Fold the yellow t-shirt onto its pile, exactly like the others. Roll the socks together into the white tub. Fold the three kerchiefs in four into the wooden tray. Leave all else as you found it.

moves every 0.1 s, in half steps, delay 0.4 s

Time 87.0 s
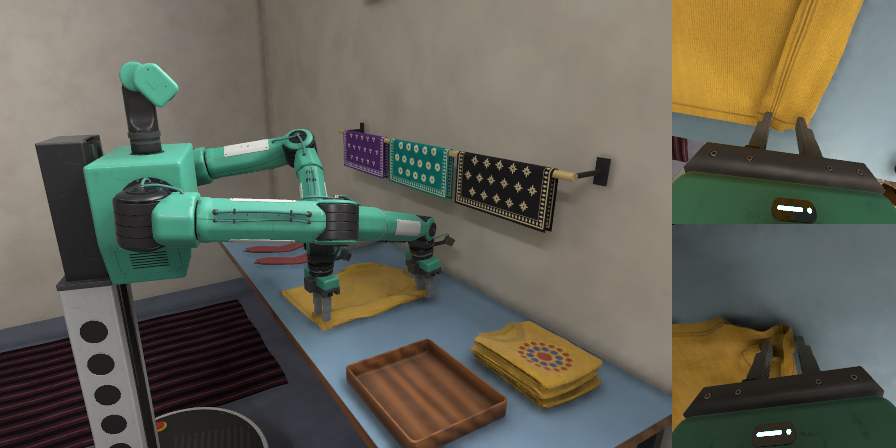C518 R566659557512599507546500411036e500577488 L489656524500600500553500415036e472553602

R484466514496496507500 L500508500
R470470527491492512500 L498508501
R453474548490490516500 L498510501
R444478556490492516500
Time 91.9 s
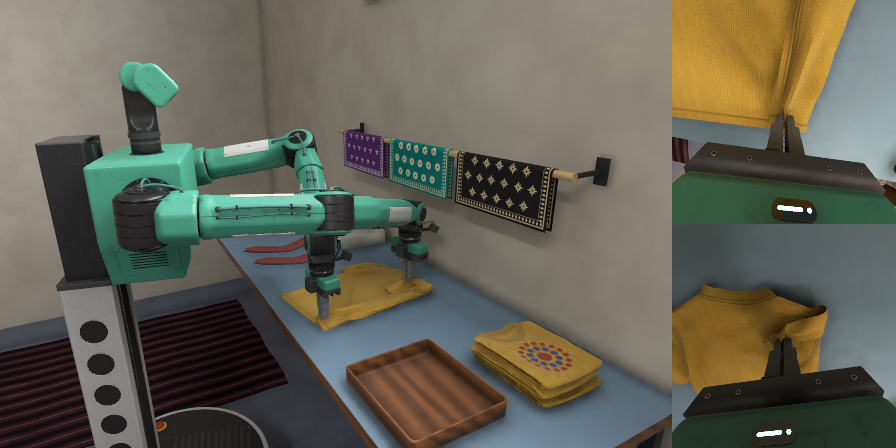C518 R555652569500600500562500422003e497574499 L490656523500600500553500415004e472553601

R481508526500490498500 L494502507
R481512526500490498500 L494504507
R481518524500490500500 L495508505
R482518522500490500500 L495508505
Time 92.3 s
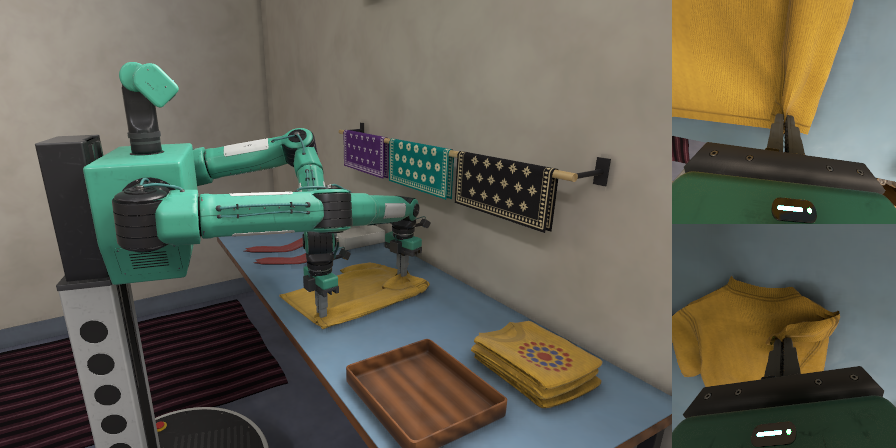C518 R551651576500600500569500427003e496574504 L489655525500600500553500415004e472552603

R488510514
R495502505
R499498498
hold
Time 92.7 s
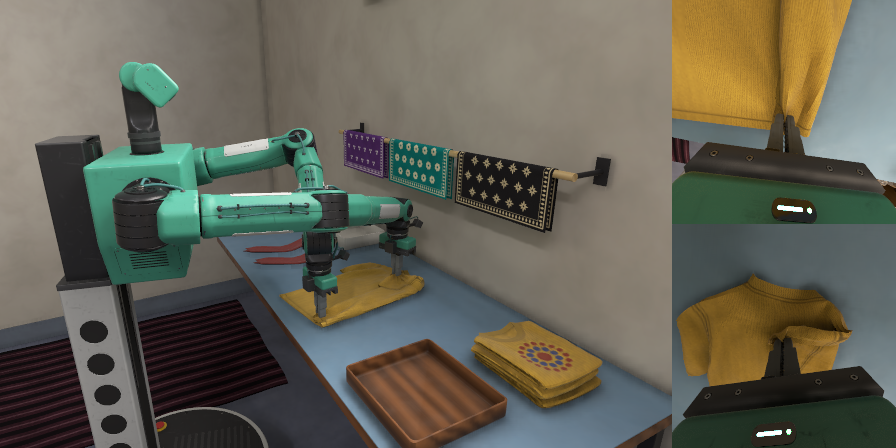C518 R548653581500600500573500432003e494576508 L488656526500600500553500415004e472553604

hold
hold
hold
hold
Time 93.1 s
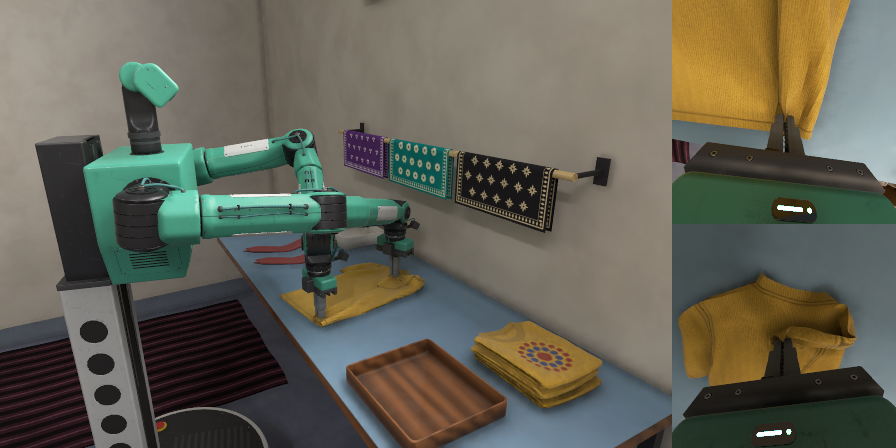C518 R547656583500600500576500434003e493578510 L488657527500600500553500415004e472553604

Le502520509
L496500499e503538521
Le502546525
R500502500 L498502501e501540519
R506508500500502500500 L498506500e501534513
R510512501500504500500 L498508500e500524506
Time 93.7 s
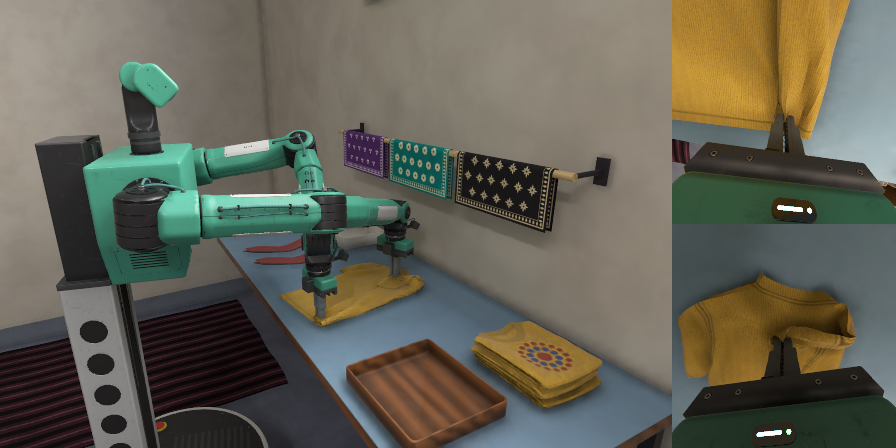C518 R547656583500600500575500434003e494578510 L488657527500600500553500415004e472554605

R508516500500506500510 L496510499500500500511e500522506
R503508503 L497504503e500512508
R497500503500502498509 L494502507500500500513e498502508
R490502506e496508509 L491502510
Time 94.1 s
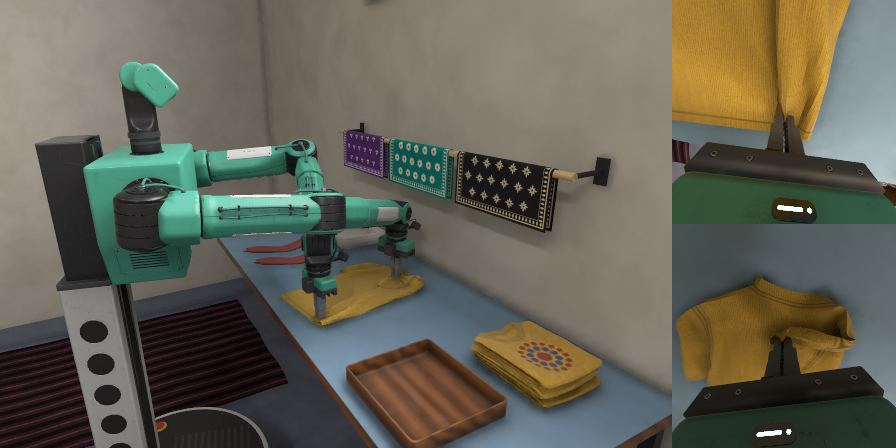C518 R548657583500600500575500434003e493578511 L488658527500600500553500415004e472561609

R490498506500500500509 L491500510500500500510
R490492506 L491500510
R488500505 L491500510
R493484502 L494486509
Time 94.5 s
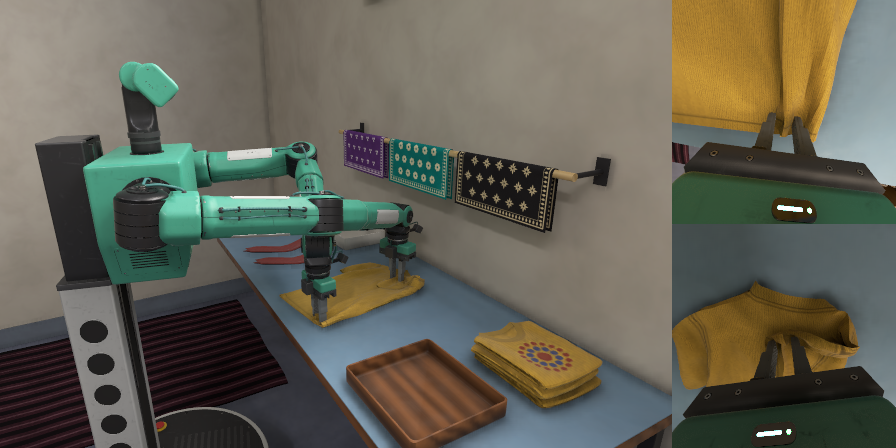C518 R548659584500600500573500432022e491581514 L487659528500600500553500415025e472563610

R494466500 L495468503
R496454499 L498456500
R496458499 L499456498
R494464500500492500500 L495464503500510500500
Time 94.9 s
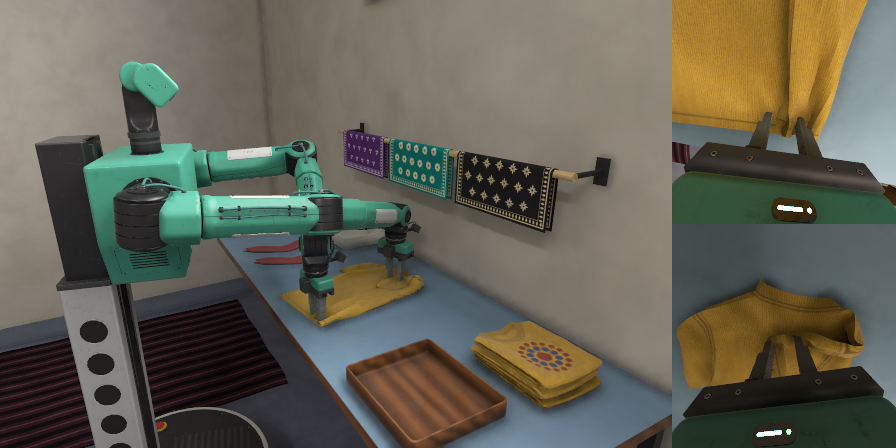C518 R547659585500600500573500432031e491580514 L486659530500600500553500415035e472562612

R491468502500480500500 L494468509500526500500
R484470506500472500500 L490470516500536500500
R479470509500472500503 L483472525500538500500
R472472513500472500500 L477474531500538500500
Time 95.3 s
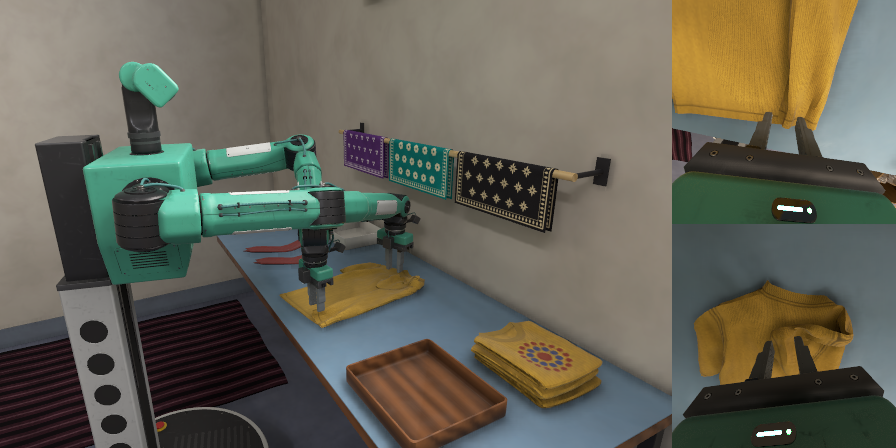C518 R547652586500600500573500432031e492576513 L486652530500600500553500415035e471558614

R467476516500472500500 L476474537500538500500e486478538
R464478518500470500500 L473478541500538502500
R464480518500472500500 L473482543500538502500
R464486518500472500500 L473486543500538500500
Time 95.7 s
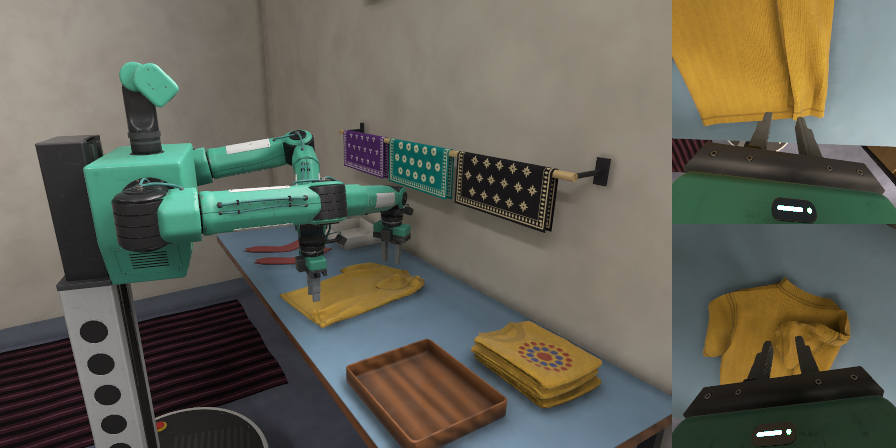C518 R544645587500600500585500447034e493572511 L483645534500600500529500404035e470555618

R464490518500472500500 L476490539500538500500
R467494516500472500500 L477494535500536500500
R469496515500472500500 L477498533500534500500
R472498513500472500500 L477498533500534500500
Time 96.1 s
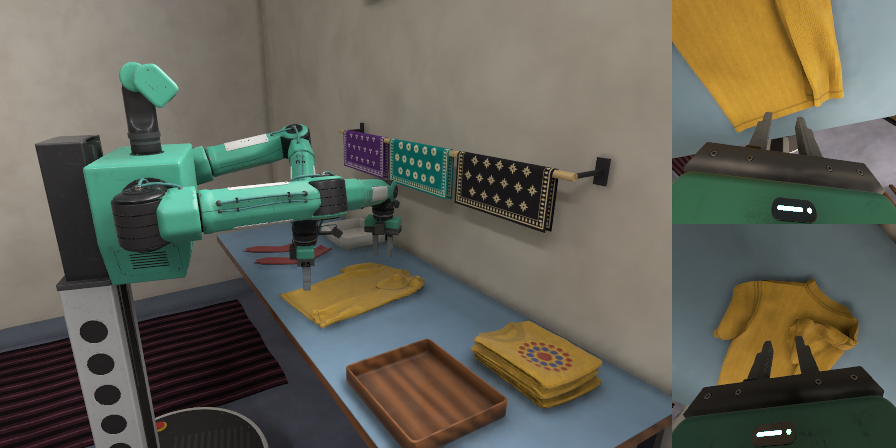C518 R537641591500600500594500466034e494568511 L478641543500600500502500400035e466551627

R470498513500472500500 L479498532500534500500e484494529
R470498513500474500500 L479500532502534500500
R470498513500474500500 L479500532502534500500
R470500513502474500500 L477500531500534500500
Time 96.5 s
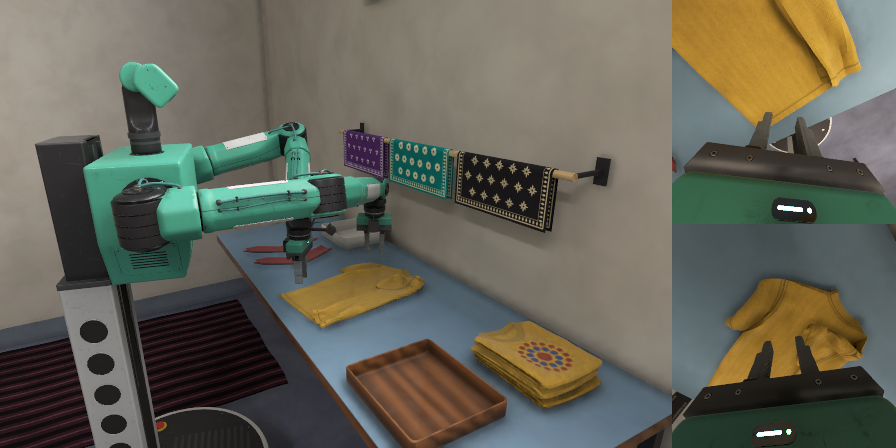C518 R531640595500600500599500486034e493567512 L474640551500600499475499403035e463550636

R470500513502474500500 L479500532500532500500
R470502513500472500500 L479502532500532500500
R470502513500472500500 L479502532500534500500
R470502513500474500500 L479504534500534500500e480498530
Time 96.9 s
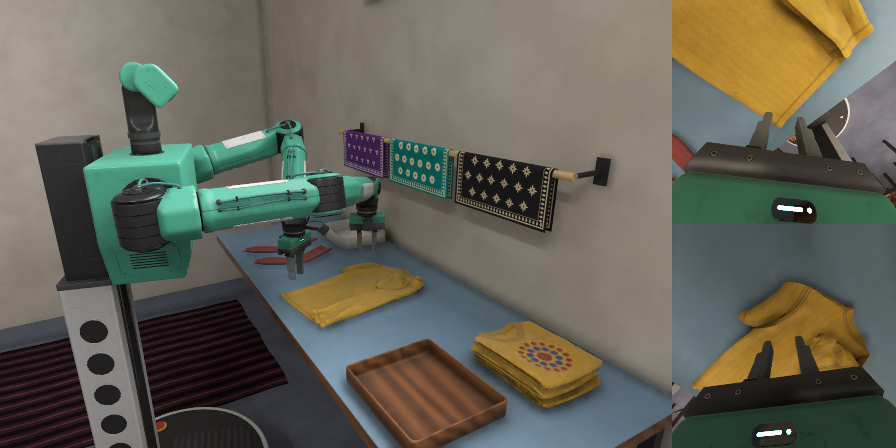C518 R525640598500600500600500506034e493567513 L470640558500600500452500412035e459549642

R468502512500474498500 L477504531500534500500
R466504512500472498500 L477506531500534500500
R468506512500472500500 L479506532500532500500
R477504509500482500500 L486504521500524500500
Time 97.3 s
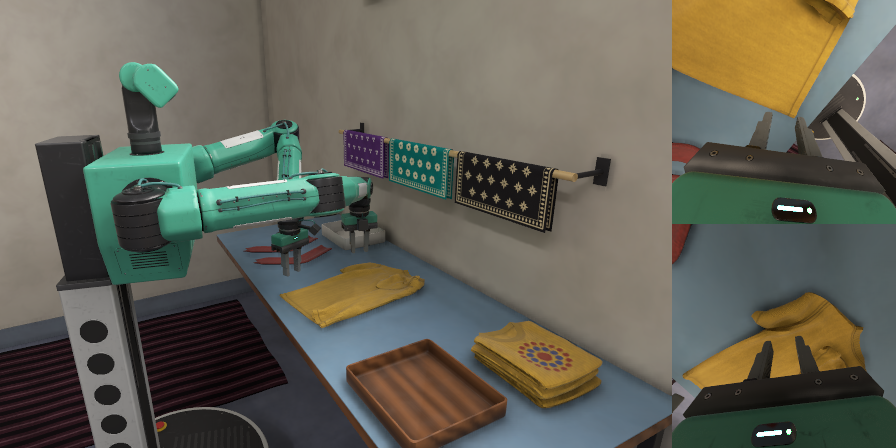C518 R519641602500600500597500526034e492568514 L466641565500600500432500427035e455549649

R491502502500492500500
L498500500
R499498496
hold
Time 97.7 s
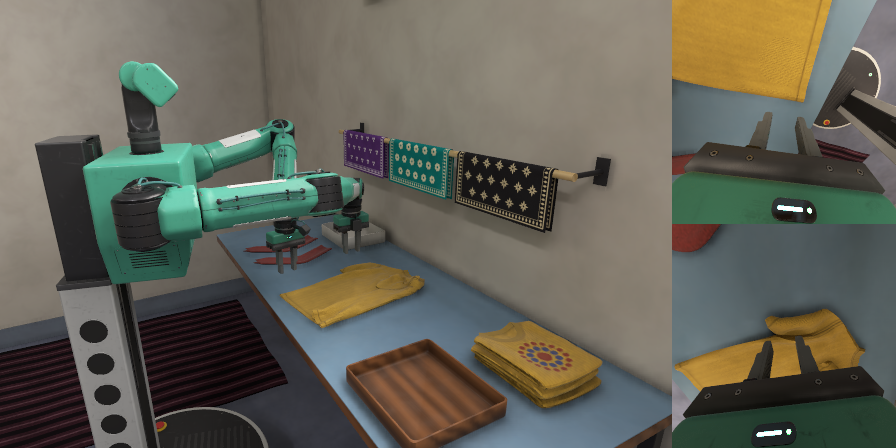C518 R512642605500600500590500544034e491568516 L462642572500600500416500445035e450549656

hold
L499498498
L499498496
hold
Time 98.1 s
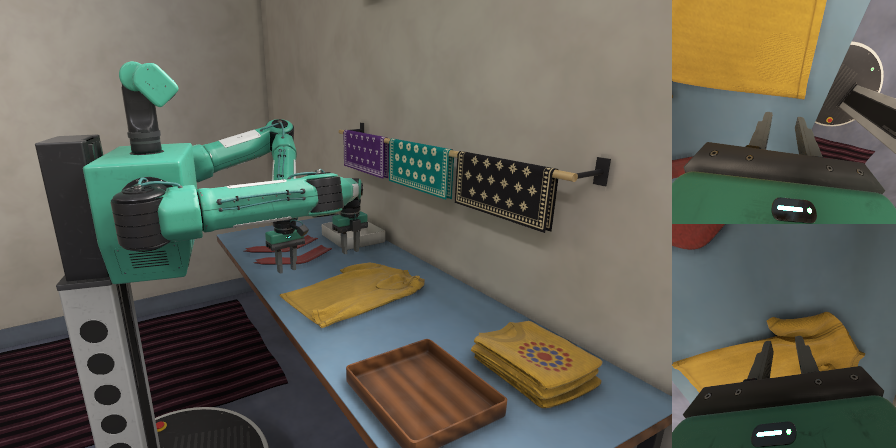C518 R512643605500600500589500546034e491568516 L461643573500600500415500447035e450549657

hold
hold
R524524512 L499524487
R549550525502498500500 L500548477500498500500
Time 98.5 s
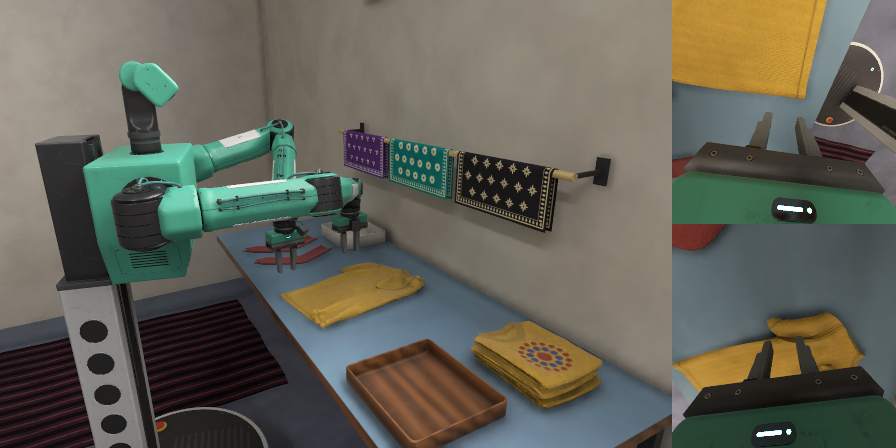C518 R512643605500600500589500546034e491568516 L461643573500600500415500447035e450549657

R555560528 L500558475e531536469
R549552525500496498500 L502550478500498500500e526530472
R533540517500496498500 L500538484500498498500e518526480
R520530509500496498500 L497530489e509530488
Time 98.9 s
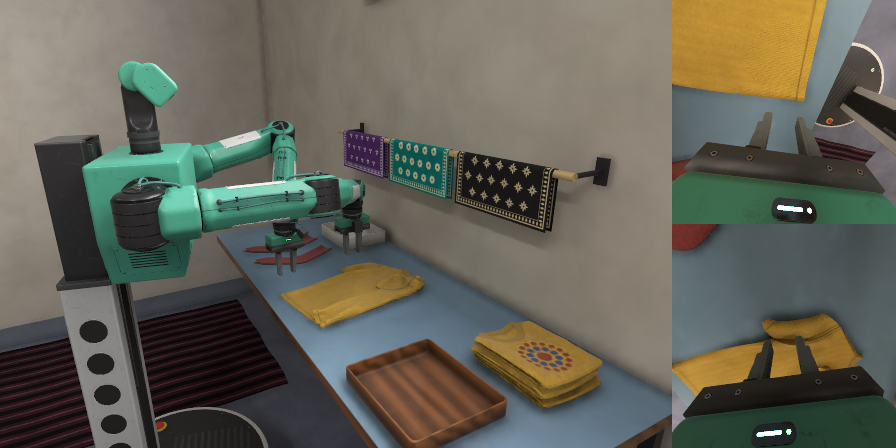C518 R515646607500600500589500546034e490570518 L461646571500600500415500447035e451550656

R510522502 L498522493500498500500e506520493
R502516499 L499516496e503516497
R499510496 L500510498
R497508497 L498508500
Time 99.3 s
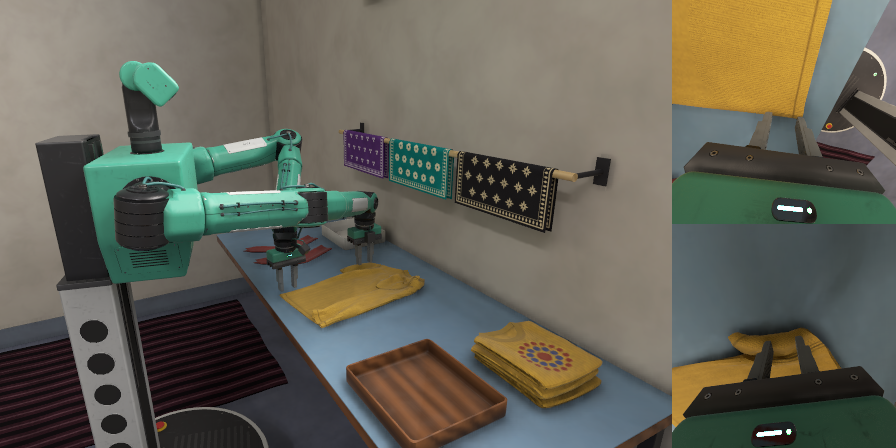C518 R525656612499600500588501548034e481580531 L462656568500600500416500445035e456557650

R497502497 L498502500
hold
hold
hold
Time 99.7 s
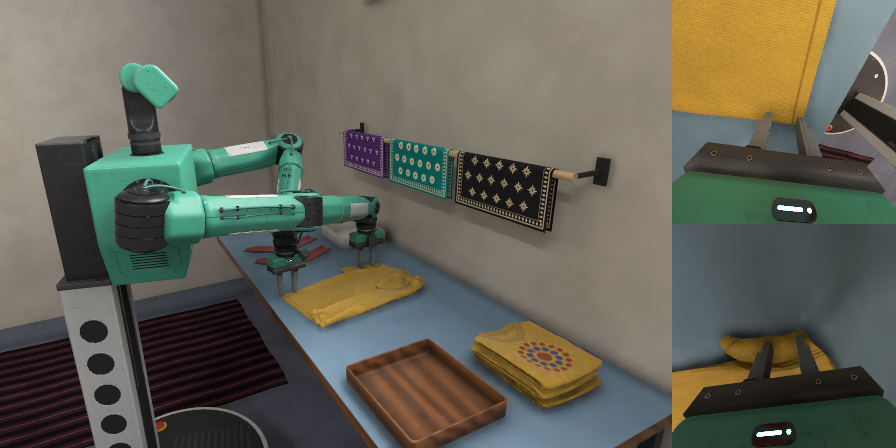C518 R526660612500600500587500549034e478584534 L462660567500600499417500445035e457561649

hold
hold
R495498495
L499500498502500500500
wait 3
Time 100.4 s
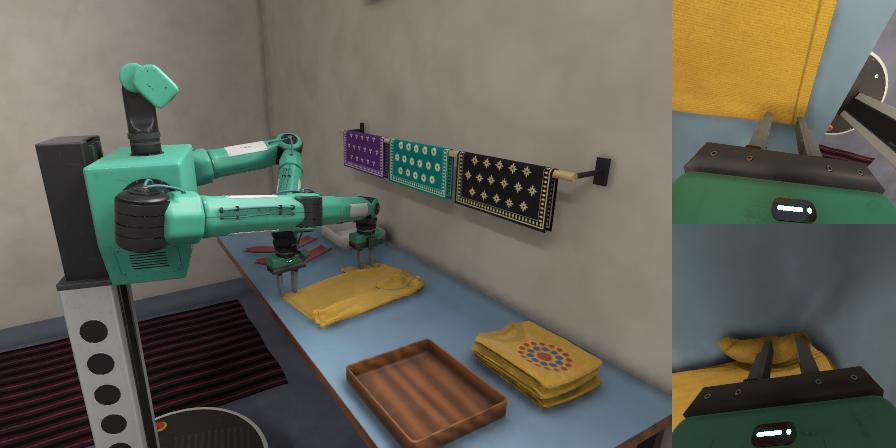C518 R526660612500600500587500549034e478584534 L462660567500600499417500445035e457561649

R500496498500500500495 L500500500500500500493
R502496499500500500490e482516514 L501500502500500500490
R502498500e480526513 L503502503500500500492
R501500496500500500492e483528508 L503502503500500500490
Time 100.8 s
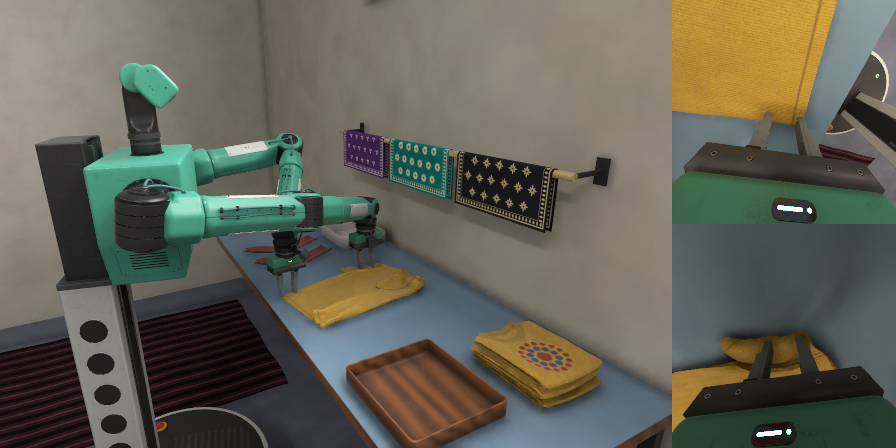C518 R525660612500600500587500549034e479584534 L462660567500600500417500445035e457561648

Re488520505 L506500501
L506502501500500500503
hold
L500500500
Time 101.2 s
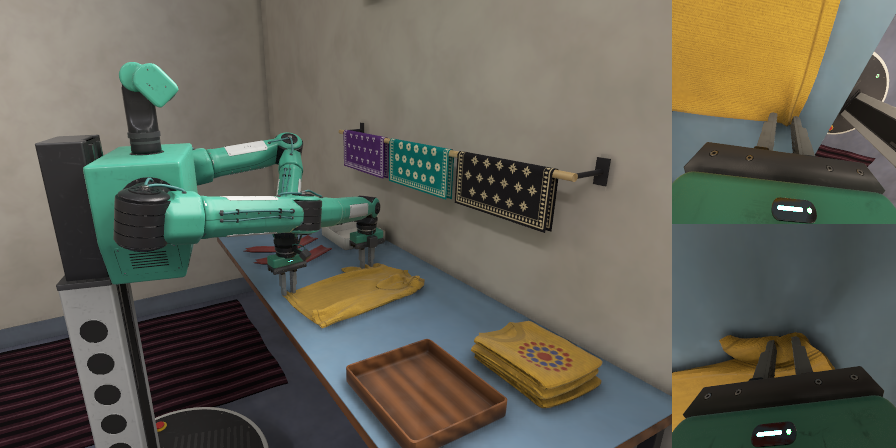C518 R526660613500600500587500549024e477586535 L463660568500600500417500445021e457561649

hold
R499498496500500498503
hold
hold
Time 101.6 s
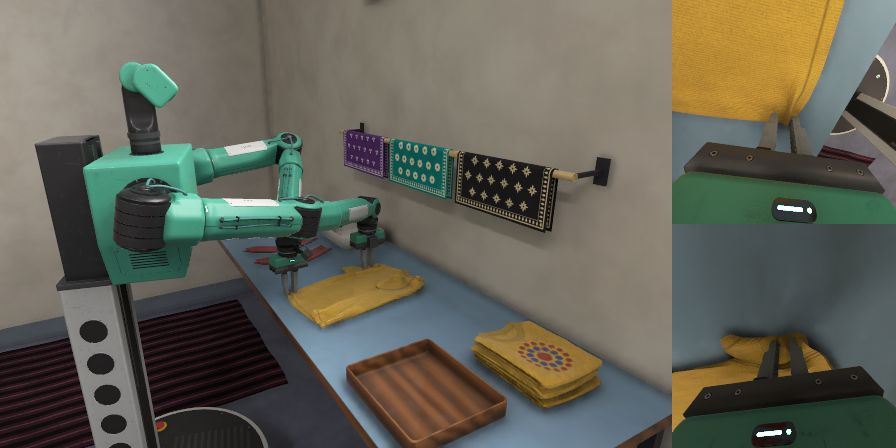C518 R526660612500600500587500549016e476589535 L464660568500600500417500445018e457560650

R497496497502500500497
hold
R497498495500500500509
hold
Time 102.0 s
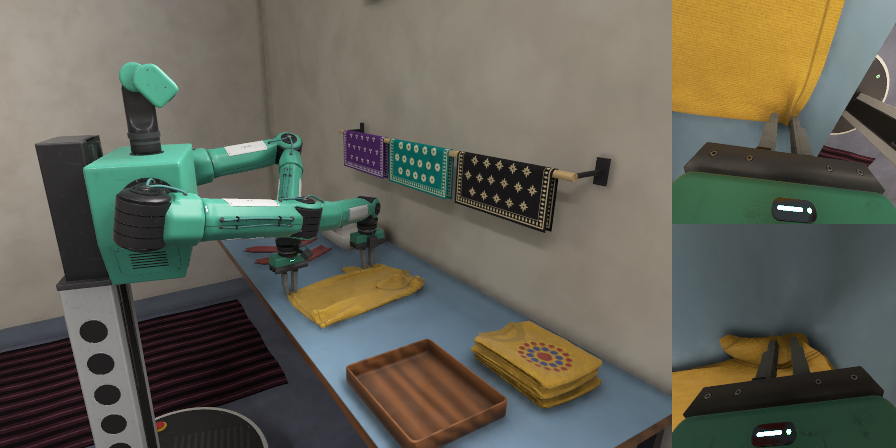C518 R527660612500600500587500549019e477589535 L464660568500600499417500445018e457560650

hold
hold
R497498497500500500493 L502500500502500500492
R497500497500500500491 L504500501502500500491
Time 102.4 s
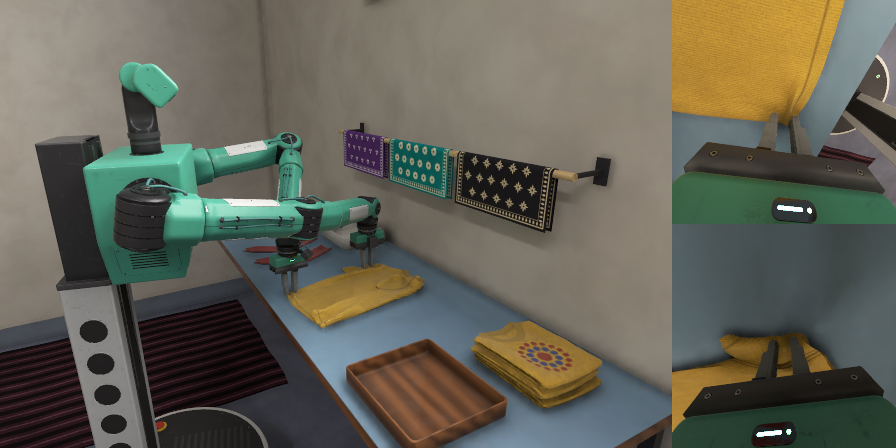C518 R527660612500600500587500549018e477589534 L464660568500600499417500445018e457560650

L506500501
R497498495500500500497 L504502501500500500497
L504502501
R497498495500500500504 L500500500500500500504
hold
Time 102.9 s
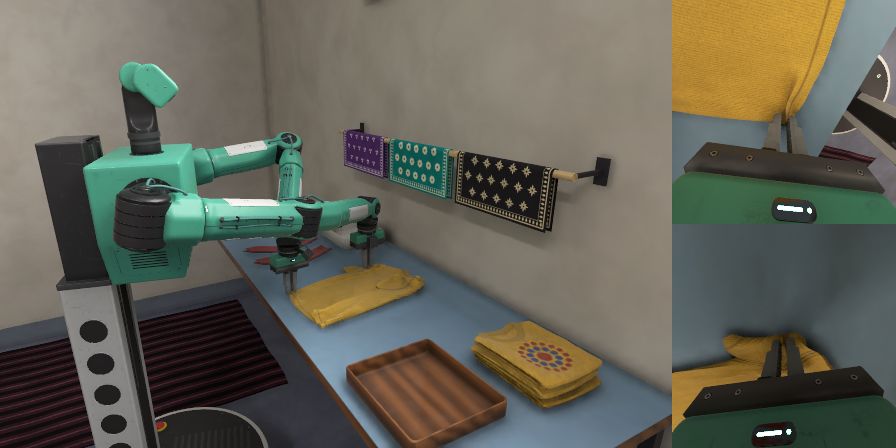C518 R526660612500600500587500549008e477589535 L464660568500600500417500445009e457560650

R499498498502500500495 L499502498500500500495
R497498497
L500500500
hold
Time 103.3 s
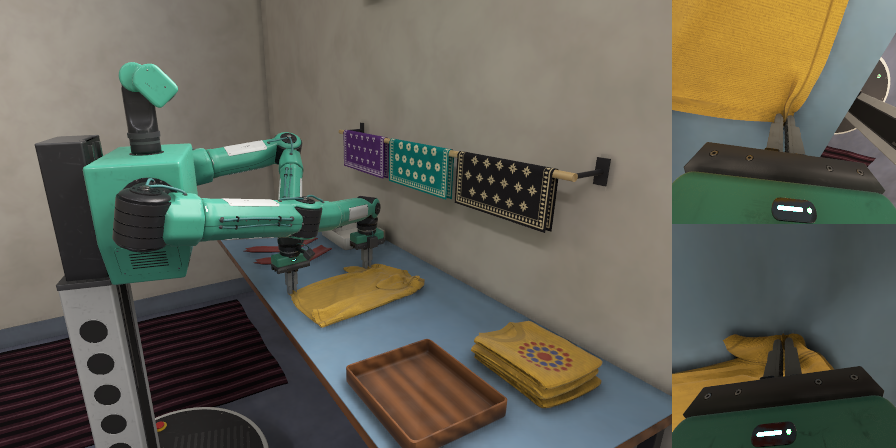C518 R526660612500600500587500549004e477589535 L465660569500600500417500445004e456560650

hold
hold
R497498495
hold
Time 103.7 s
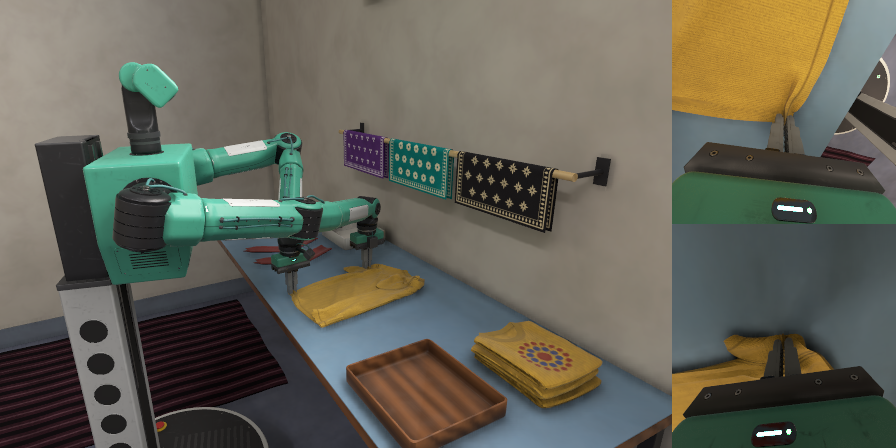C518 R526660612500600501587500549004e477589534 L465660569500600500417499445003e456560650

hold
hold
R499482496507500498500 L499490496504500501500
R500466494516498496500 L499478496505500503500
R505458489519498497500 L502472490507500504500
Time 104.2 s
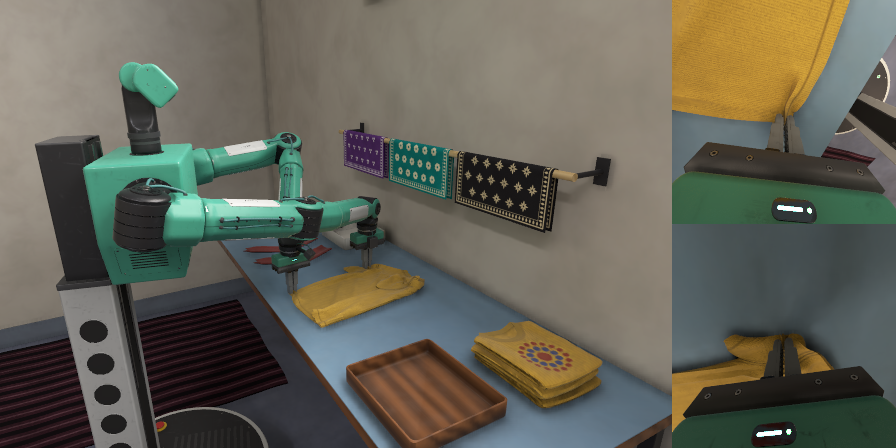C518 R526660612500600501587500549004e477589534 L465660569500600500417499445003e456560650

R505460487521496497500 L503472488507500504500
R505462489521496497500 L502474490507500504500
R508464485519498497500 L505478489507500504500
R513466483519496497500 L508480485511500507500
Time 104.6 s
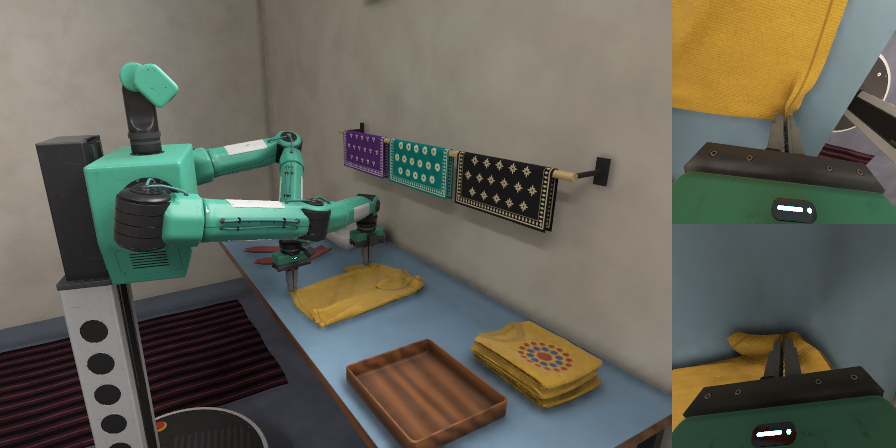C518 R527656612502600507587495549004e482588527 L465657569498600502417500445003e457559649

R518466478521494497500 L511480480512500509500
R522470472523492498500 L515482475514500510500
R524472469523492500500 L518484471516500510500e527492443
R525478467521494499500 L518488470516500510500e527490437
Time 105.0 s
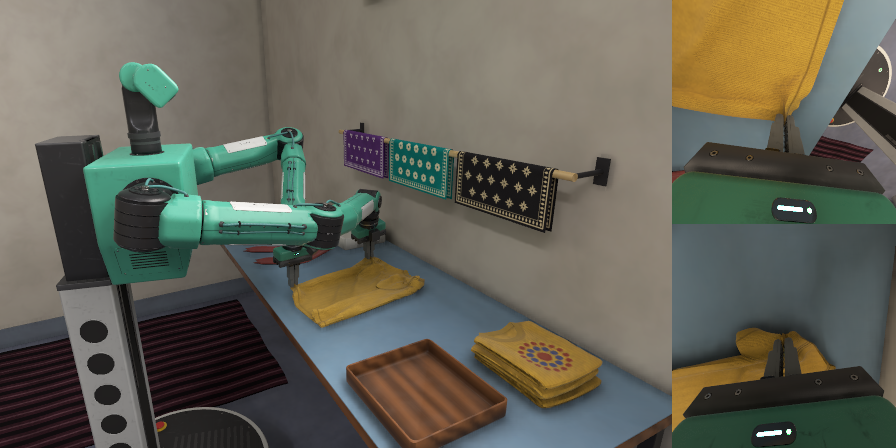C518 R528650610504598520586487550004e490587513 L466653567496600507417500445003e459555646

R527484468521494497500 L516490469515502508500e524498440
R524494469521492497500 L515496473516502510500e523510444
R524500471519492499500 L514500477518500511500e521514441
R524508471516494500500 L514506479518500511500e520516439
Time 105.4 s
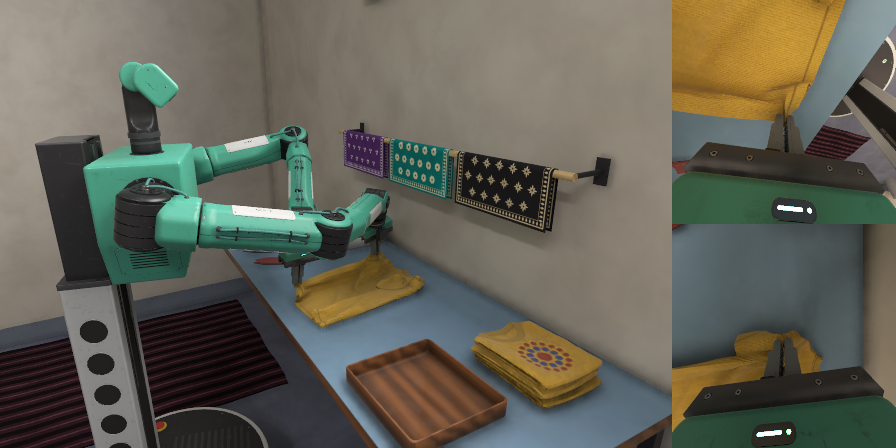C518 R534643604503593537583477551004e495588500 L470649562488598518417500445003e463553636

R524510471518494501500 L512508478518500511500e518520439
R521510474519492499500 L511508480517500513500e515518440
R518514478517494498500 L508510484517500513500e513522441
R515514483515494500500 L507510487518500511500e510528451
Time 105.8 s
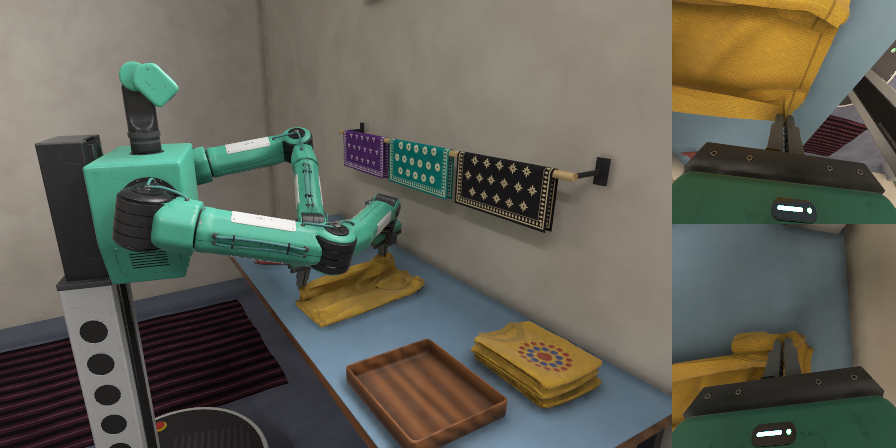C518 R539643598502587550580469552004e497592488 L473649556480593530417500445003e468553623

R512516486510496501500 L507510489516500510500e509526451
R509518490508496500500 L506512491516500510500e506522452
R507522489506496500500 L504512491516500510500e505528456
R506522491506496500500 L502512492516500510500e504532460
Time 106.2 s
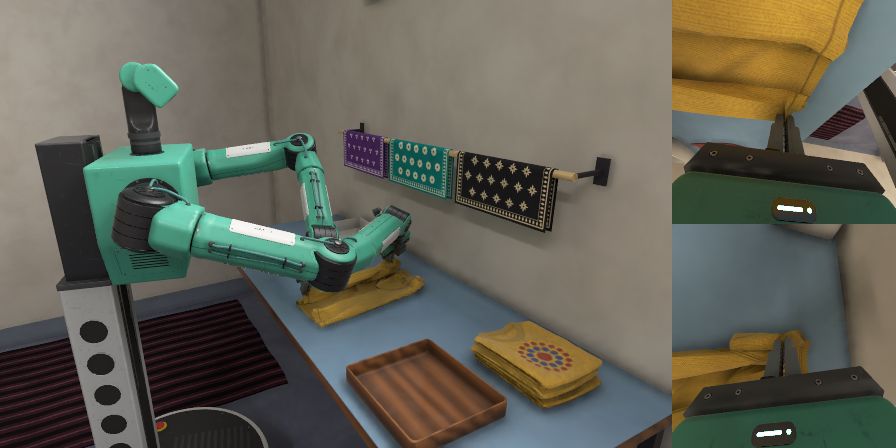C518 R544646592499580560578463551004e496599481 L476651553472586542417500445003e472557610

R503524495506498501500 L501512494515500508500e502526459
R500516498504498501500 L499510498509500504500
L498502500
R498496501500500498500
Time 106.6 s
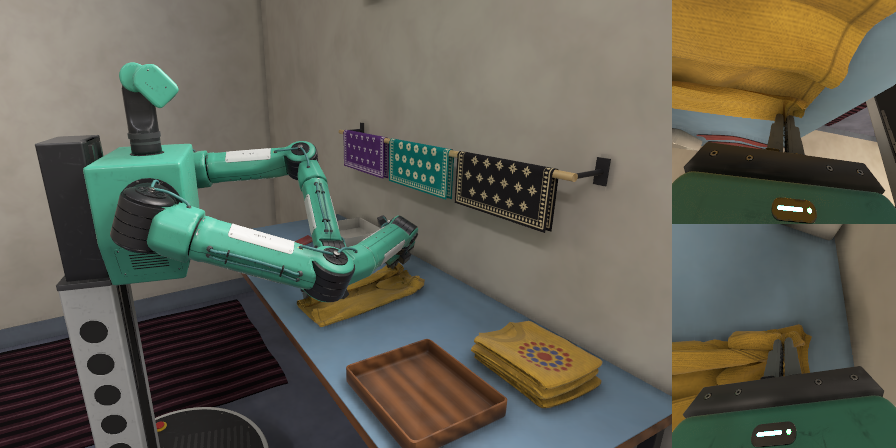C518 R546650590496576564576460551004e495603479 L477653550465578552417500445003e473562600

hold
R498498501
hold
hold
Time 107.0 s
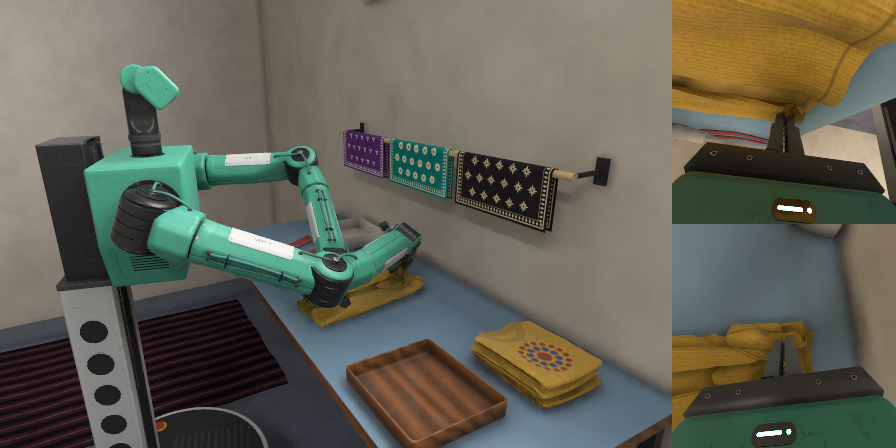C518 R547653589495575566576460551004e494606479 L478655550463574556417501445003e473565595

R493482504495504497500 L494488507491500496500
R487466509489506493500 L489476512484500492500
R484456514484508492500 L485472517480500489500
R481462516483508494500 L485476517480500489500
R483466516485508494500 L487482519482500489500
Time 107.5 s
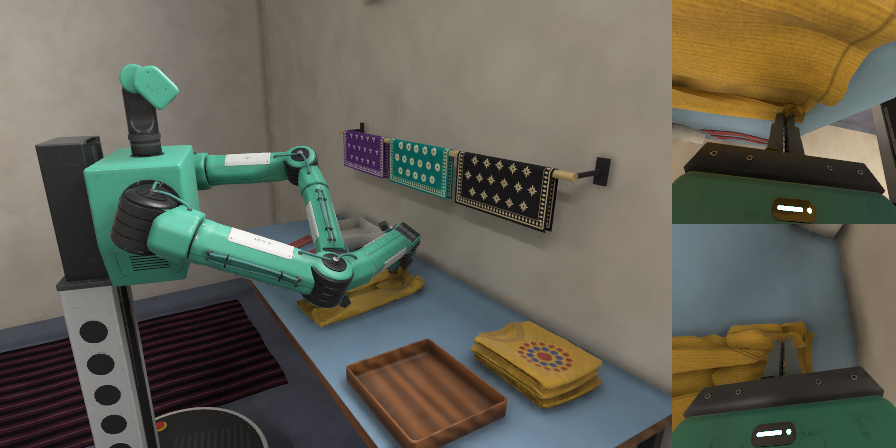C518 R546653589495575566576460551004e494606478 L478655550463574556417500445003e473565595

R483472516485508492500 L485488519482498489500
R481474518484508492500 L482494522481498487500
R479474519482508491500 L481496524479500486500
R476478521482508491500 L478498528479500486500
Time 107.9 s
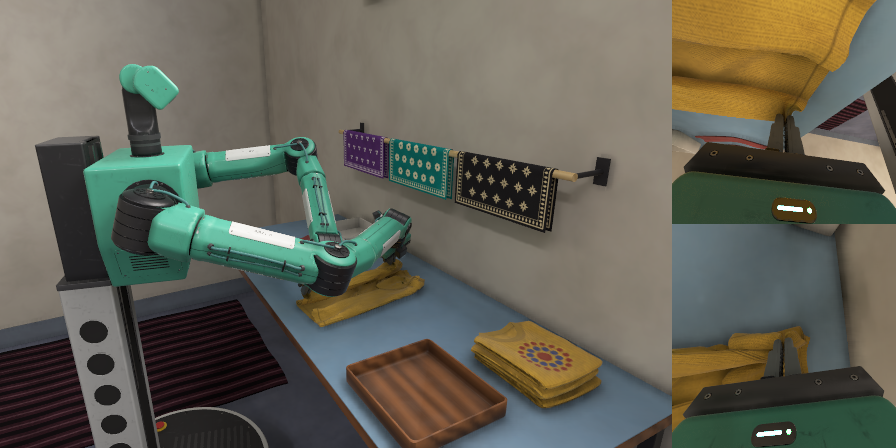C518 R544646592502581559577461551004e496599479 L476650553470583546416500445003e472559606

R476480523482510491500 L478498528479500486500e477484566
R478484523482510491500 L478498528479500486500
R478488521481508493500 L479498526480500489500
R481494518481508493500 L479504524480500489500
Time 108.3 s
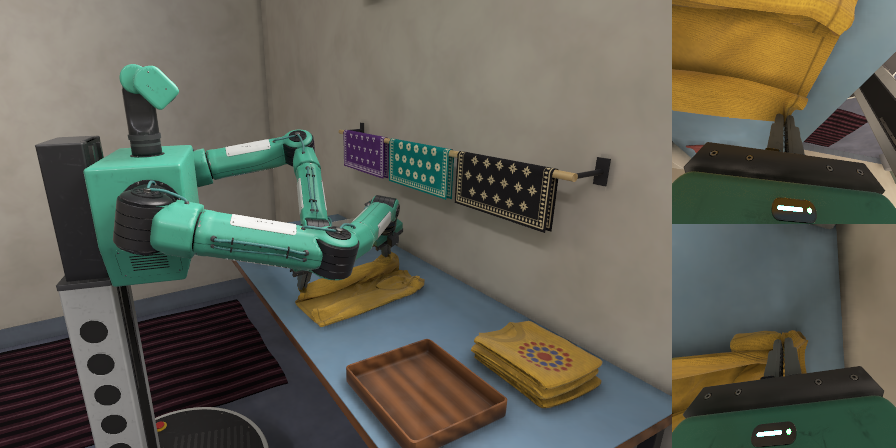C518 R541641595510587548578463551004e498592484 L473649557478592534417500445003e469554619

R483498516484508492500 L482508522482500489500
R482500514484508492500 L484516521484500490500
R484498514483508494500 L484524521486500490500
R484496513483508494500 L485530519484498490500
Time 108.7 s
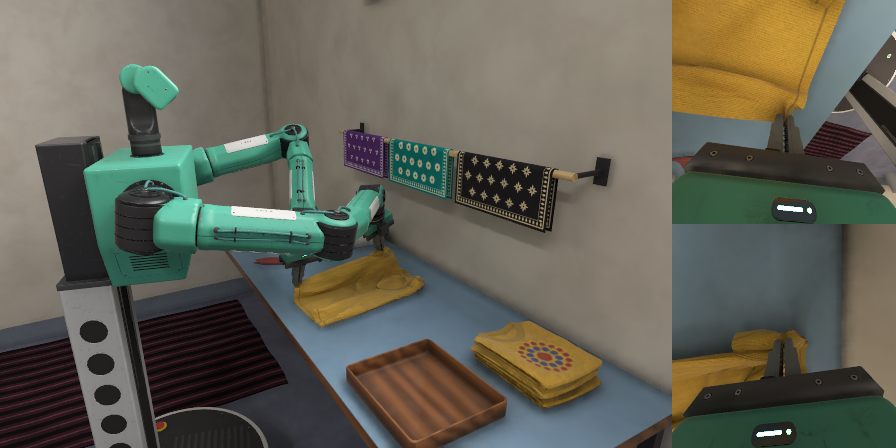C518 R536638600518592535579465550004e498585492 L469649563487597519416500445003e464551634

R487498511485506494500 L485532517486500490500
R492498506491504496500 L489520510491500494500
hold
hold
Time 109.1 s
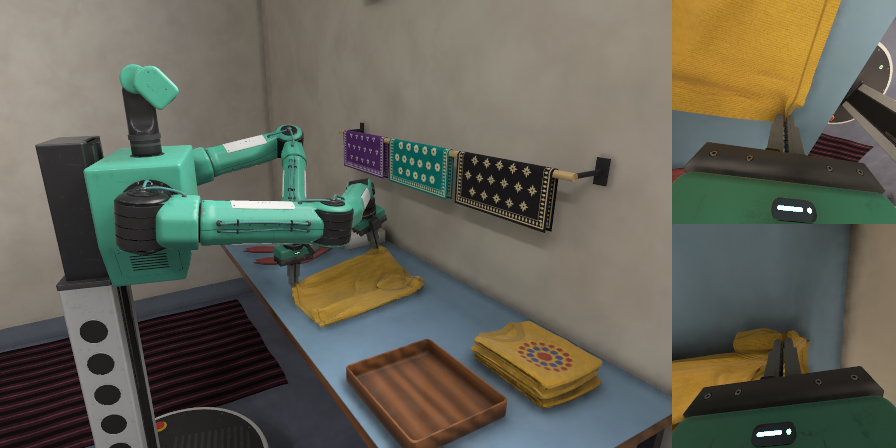C518 R533637604525594522581467550004e496581502 L466652568495600507416500445003e458554645

hold
hold
hold
hold
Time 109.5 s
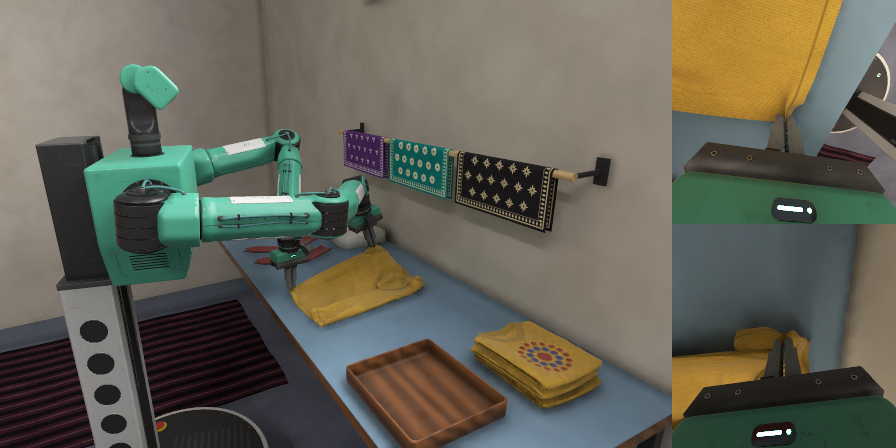C518 R531638606528595514581469549004e494579507 L464657571500600500417500445003e455557651

R498498500
hold
hold
hold
